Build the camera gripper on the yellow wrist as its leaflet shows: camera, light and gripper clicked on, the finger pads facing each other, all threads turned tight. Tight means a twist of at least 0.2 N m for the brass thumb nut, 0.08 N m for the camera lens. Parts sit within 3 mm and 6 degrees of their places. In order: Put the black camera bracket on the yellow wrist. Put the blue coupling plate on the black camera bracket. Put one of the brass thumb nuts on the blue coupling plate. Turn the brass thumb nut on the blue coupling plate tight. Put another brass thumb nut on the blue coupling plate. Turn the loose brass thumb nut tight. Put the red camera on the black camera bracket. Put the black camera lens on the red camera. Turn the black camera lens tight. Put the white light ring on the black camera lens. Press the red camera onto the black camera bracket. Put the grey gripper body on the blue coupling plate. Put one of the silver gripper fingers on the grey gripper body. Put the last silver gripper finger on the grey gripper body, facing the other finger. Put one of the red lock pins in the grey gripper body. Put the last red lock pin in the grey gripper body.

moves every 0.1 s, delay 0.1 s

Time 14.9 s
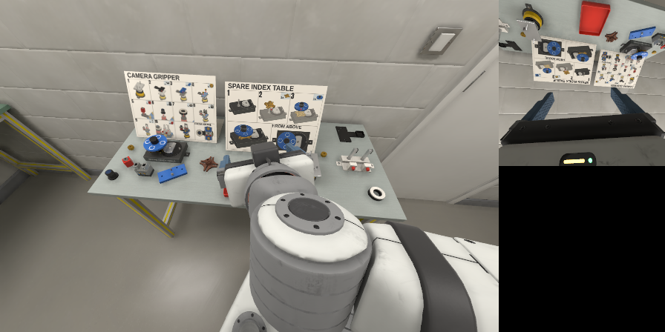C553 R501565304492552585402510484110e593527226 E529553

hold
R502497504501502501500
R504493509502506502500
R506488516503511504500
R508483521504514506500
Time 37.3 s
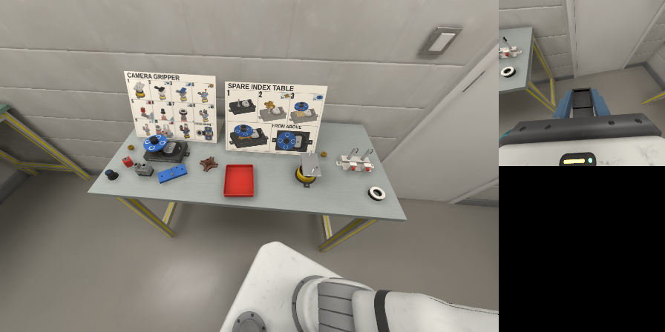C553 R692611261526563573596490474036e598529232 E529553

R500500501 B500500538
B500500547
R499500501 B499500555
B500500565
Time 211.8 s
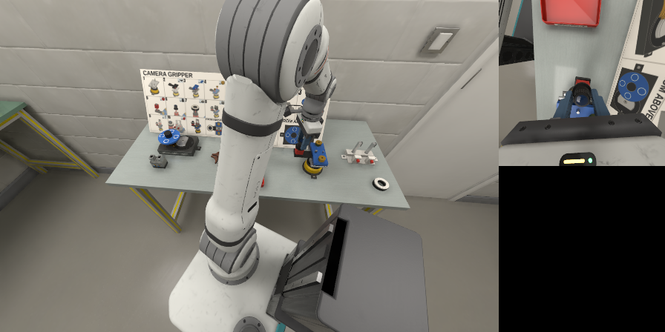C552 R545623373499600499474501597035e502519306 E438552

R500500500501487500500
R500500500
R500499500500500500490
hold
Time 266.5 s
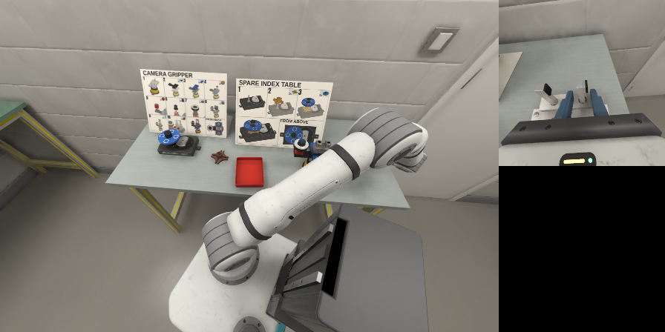C552 R634649393507561579600500492032e561561314 E438552

hold
hold
hold
hold
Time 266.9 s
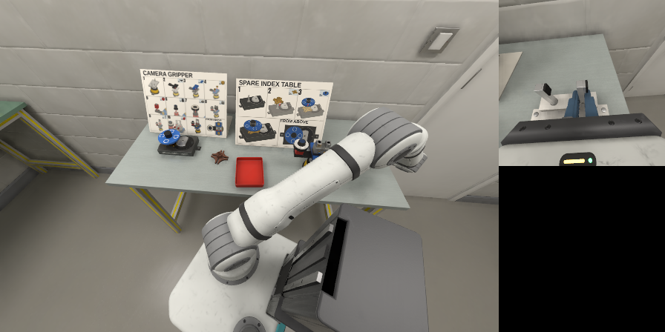C552 R634649393507561579600500492009e561561314 E438552

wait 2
R500493500
R500487500
R500481500
R500479500
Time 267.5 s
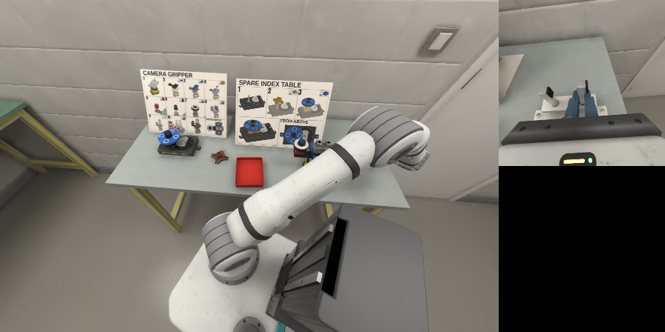C552 R634645393507561579600500492009e561559313 E438552

R499475500500500499500
R497471501501500498500
R494464503502500497500
R493456504502500495500
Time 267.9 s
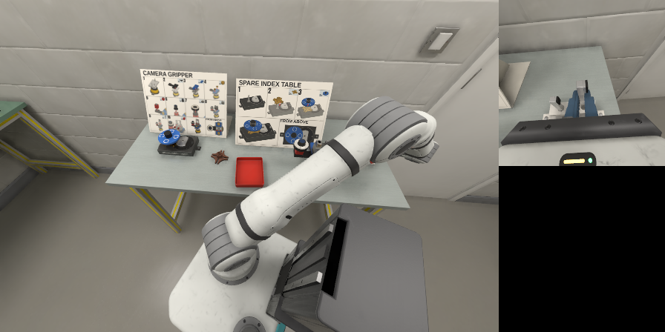C552 R634636393508561579600498492009e557554312 E438552

R490450503503500494500
R487448502503500494500
R482450500503500495500
R475453499502500496500
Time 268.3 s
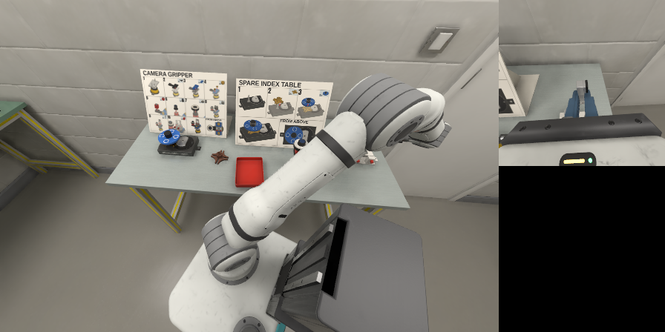C552 R630616394512557581599491491009e548543309 E438552

R466461496
R458470493
R452480490500499501500
R450487488499499503500
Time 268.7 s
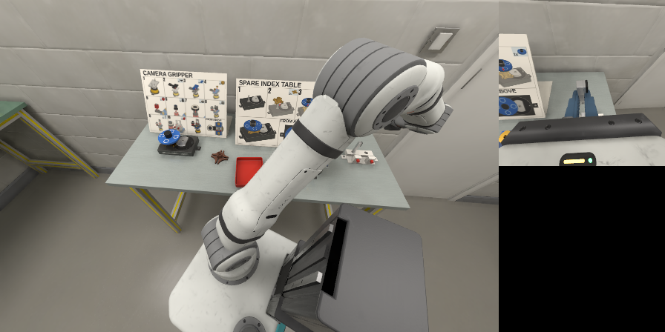C552 R614599391515555582599488491009e533530304 E438552

R449494487499500504500
R448499485498500504500
R447503484498499504500
R448505483498499504500
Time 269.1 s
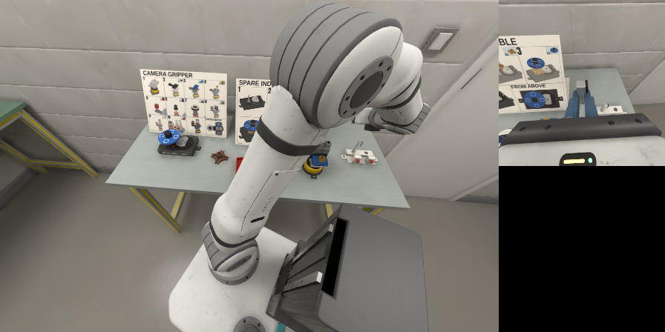C552 R592597385512557581599492491009e517521297 E438552

R450507482497500504500
R450509481497500504500
R453511481498499504500
R459513482498499504500
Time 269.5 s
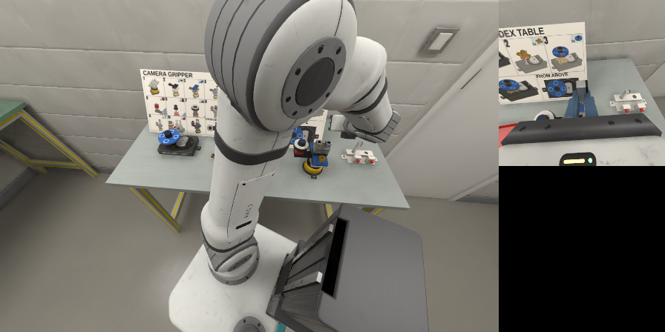C552 R571600377509560580600497491009e502516290 E438552

R473515488
R487516495499500501500
R497512499
hold
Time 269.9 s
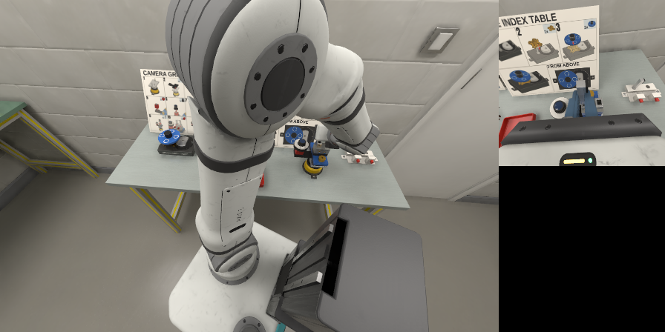C552 R562607373507561579600500491009e495515287 E438552

hold
hold
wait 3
R502504501
R503508502501500499500
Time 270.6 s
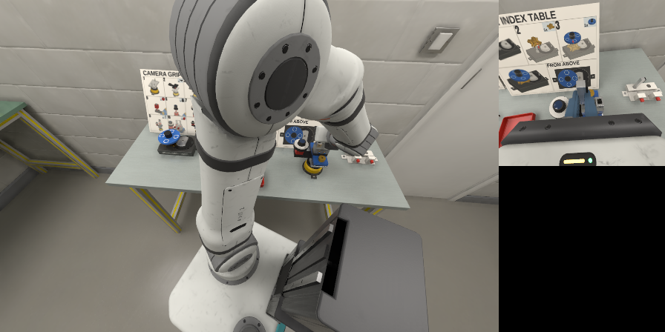C552 R562607373507562579600500491009e496515287 E438552

R503507502
hold
hold
hold
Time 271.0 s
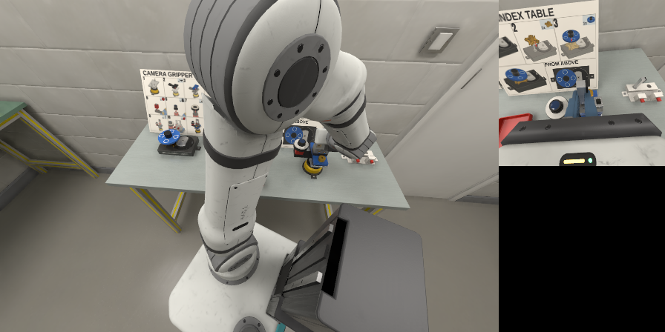C552 R563609373508561579600499491009e498515288 E438552

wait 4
R499500499
R499502499
R500504500
R500505501
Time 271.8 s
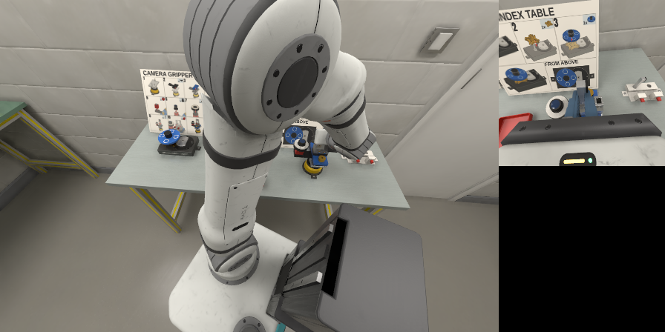C552 R563610373508561579600499491009e498515288 E438552

R500505500
hold
hold
R500500500499500500500
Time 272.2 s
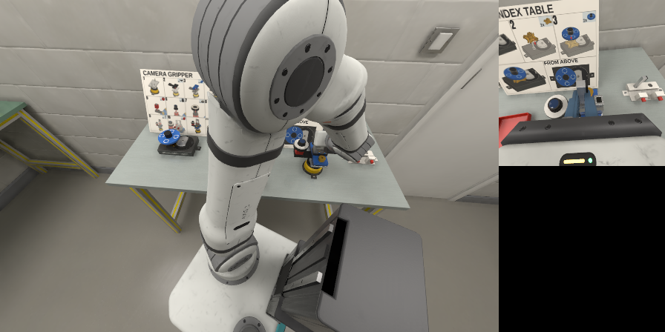C552 R563612373508561579600499491009e499516289 E438552

hold
hold
R500502500
R500505500
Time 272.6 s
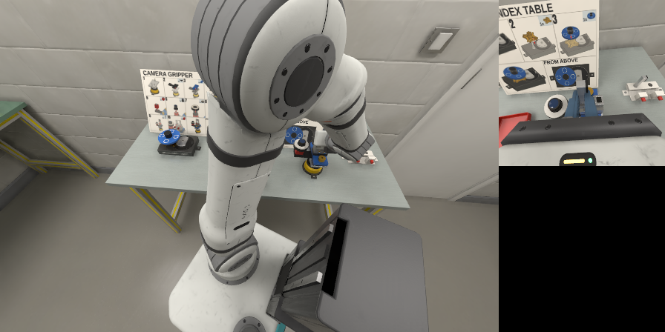C552 R563612373508561579600499491009e499516289 E438552

R500506500
R500506500
R500506500
R500506500
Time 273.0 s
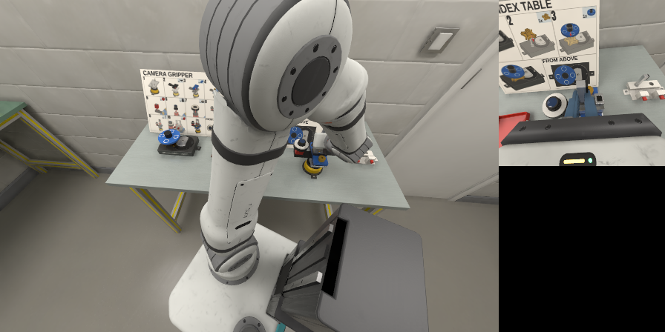C552 R563614373508561579600499491009e501516290 E438552

R500504500
hold
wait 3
R500500500
R500500500500500500513
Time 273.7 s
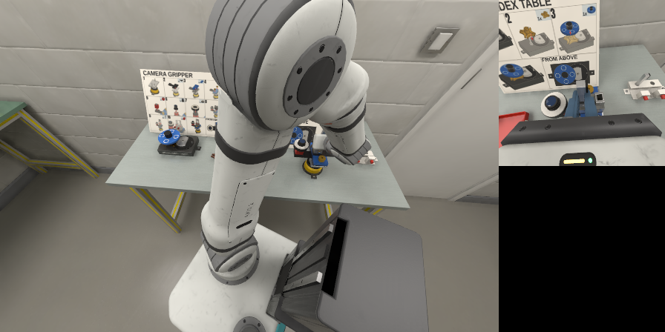C552 R563615373507561579600499491009e502516291 E438552

hold
hold
hold
R500498499
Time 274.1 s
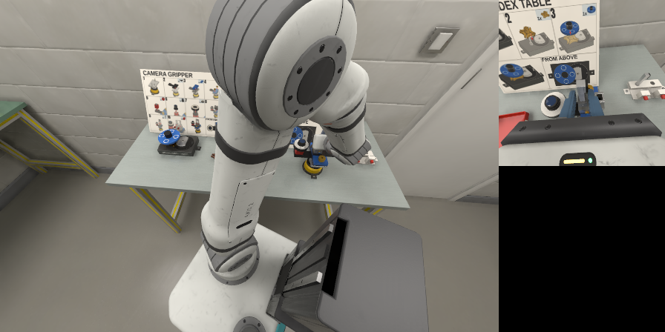C552 R563615373507561579600499491022e502516291 E438552

R499494493
R498489487
R498484481
R499479480500500499500
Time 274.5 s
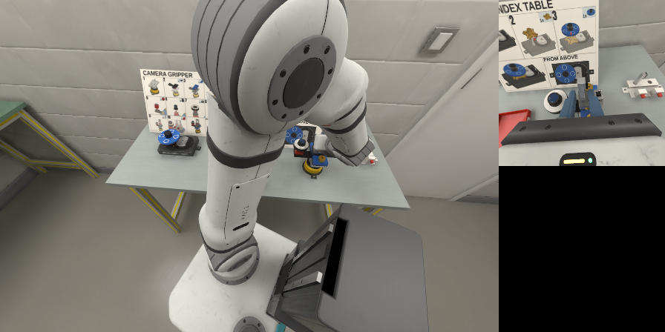C552 R562612369508561579600499491022e499515289 E438552

R503471486502500496500
R509464495503501493512
R523463506503505492500
R535466514503510493500
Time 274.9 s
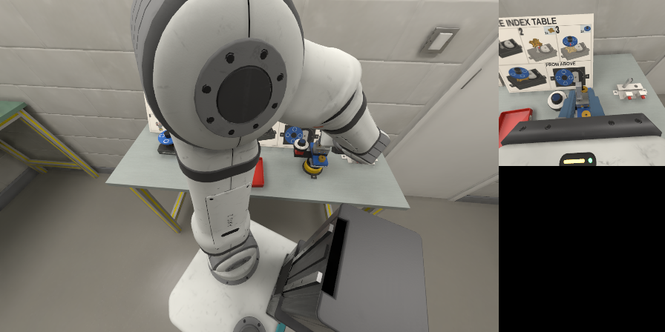C552 R565599365513558580599492490028e490514283 E438552

R544474520503514496500
R547481521502517498500
R546487521502519500500
R544490520503520500500
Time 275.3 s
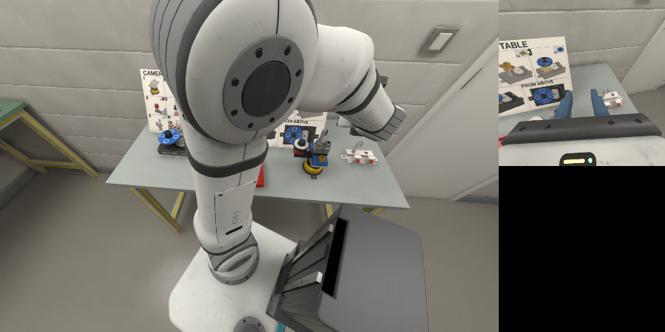C552 R580590372529554579595488473034e493514285 E438552

R541492519503519501500
R539493518503519501500
R536494517504519501500
R533495517505519501500
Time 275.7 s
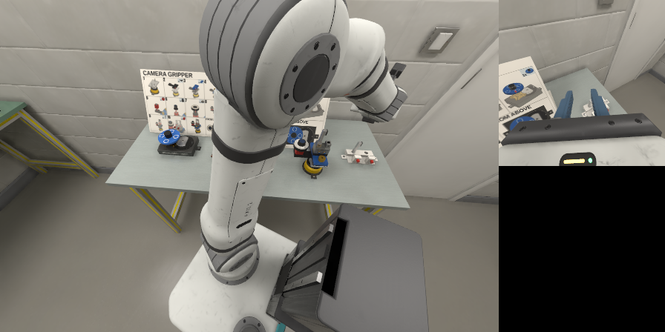C552 R599586381551552569583492445034e501516291 E438552

R531496517505519502500
R529497516505519502500
R526498515505518502500
R524499514505518502500
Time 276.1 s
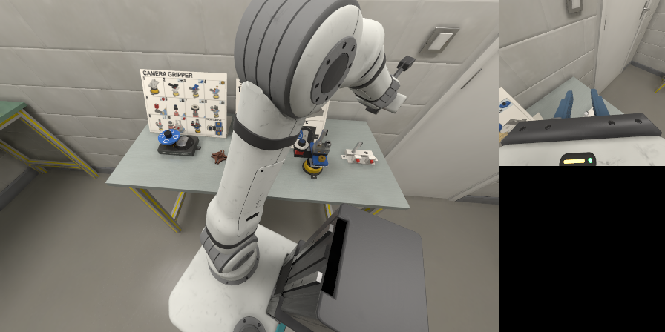C552 R612584387567549556565499424034e507519299 E438552

R521502513505519502500
R518506513505519502500
R515511513505518503500
R513517511504518503500
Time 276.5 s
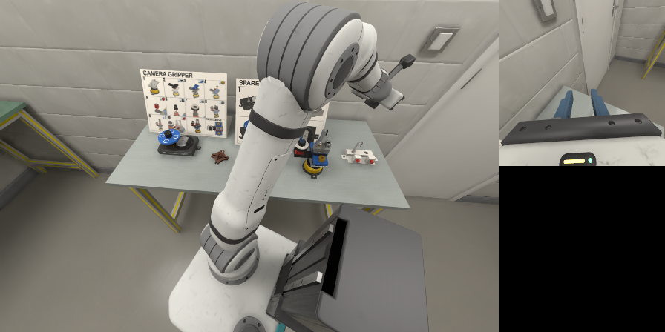C552 R620586393578548541543507410034e513522307 E438552

R508525510503518503500
R505533508502518504500
R500543505500516505500
R497551502497515505500
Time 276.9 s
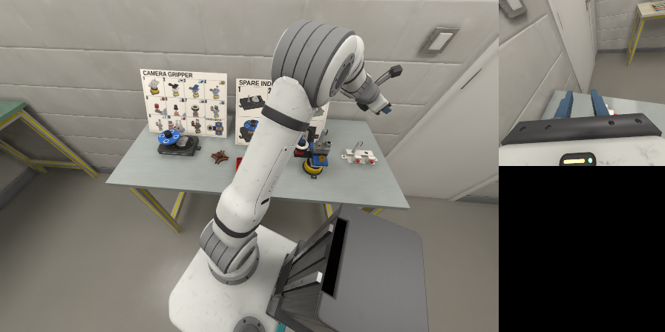C552 R623595396583551524521512403034e519529318 E438552

R494555498495512505500
R491556496494510505500
R490553492494509505500
R489548492495509504500
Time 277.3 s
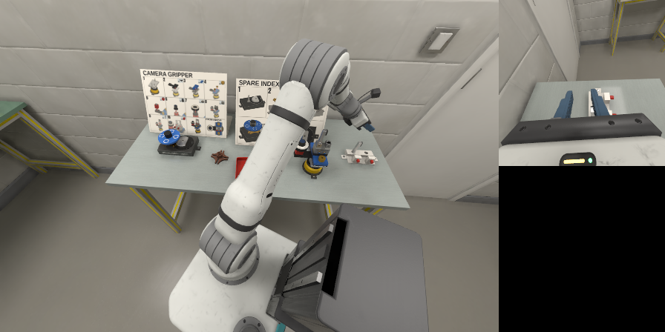C552 R620620396581558504500506400034e524537330 E438552

R491538494495507503500
R493526495496505502500
R496513497
hold
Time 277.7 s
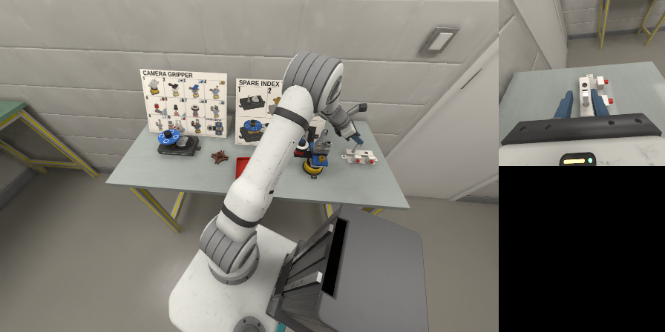C552 R617634393579561493492500400034e527544336 E438552

hold
R500500500
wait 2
R503508498
R506516497
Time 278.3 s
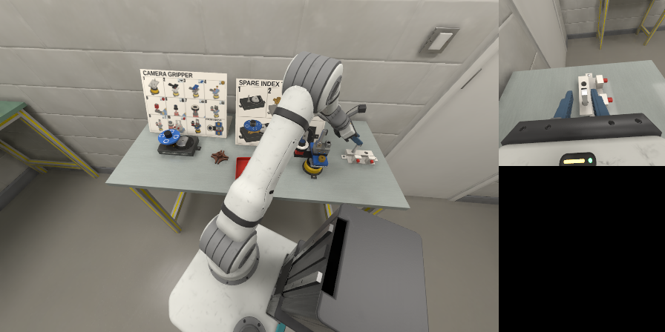C552 R617635393579561493491500400034e528544337 E438552

R508519496
R508516497501500501500
R507515497
R506513499
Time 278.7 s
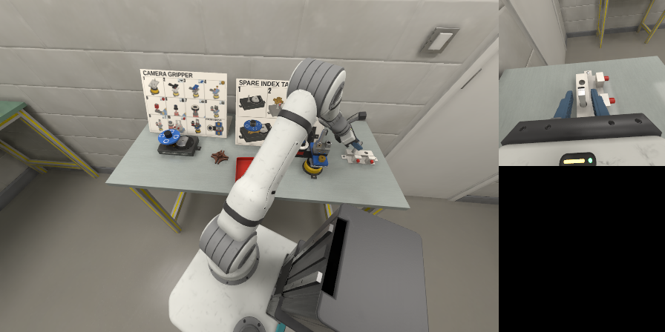C552 R620642392578562493491500400034e531548338 E438552

R505511500
R504509499
R503506499
hold
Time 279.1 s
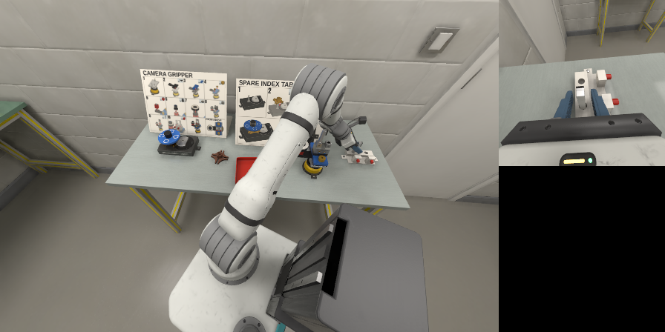C552 R622647391578562493491500400034e533551340 E438552

hold
R500500500500500500466
hold
hold
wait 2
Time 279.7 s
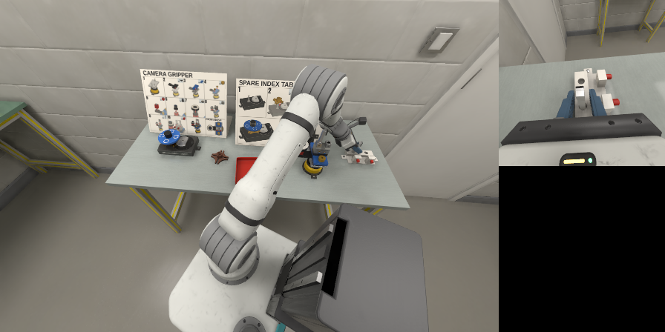C552 R623647391578562493491500400028e534551340 E438552

hold
hold
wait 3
R500493500
R500486500
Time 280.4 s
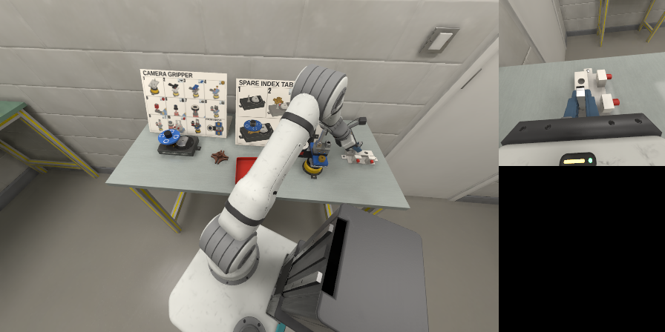C552 R623647391578562493491500400011e534551340 E438552

R500479501
R500476503500499499500
R501475509501497498500
R501473516503495498500
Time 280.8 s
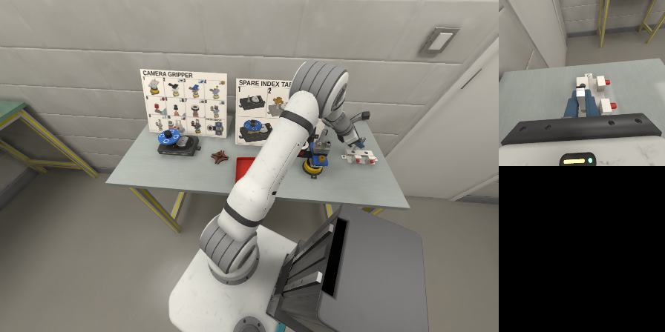C552 R623640392579562494492500400011e532548338 E438552

R501467525505492497500
R500460532506490496500
R498454535507488495500
R497452535507488494500
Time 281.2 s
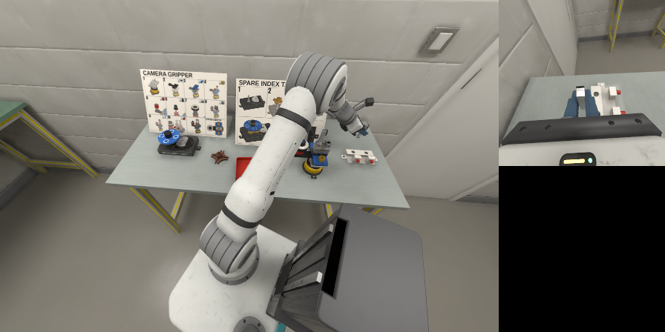C552 R623629399581559503500505400011e528544335 E438552

R495450534507488494500
R494450533506488494500
R491449531506487494500
R488449530506487494500
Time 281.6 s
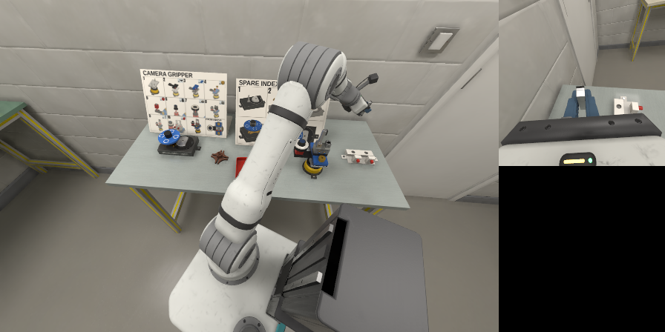C552 R621606415583550525520515403011e524539332 E438552

R484451531505485494500
R480454533504484493500
R475459533502483493500
R470463533501482493500
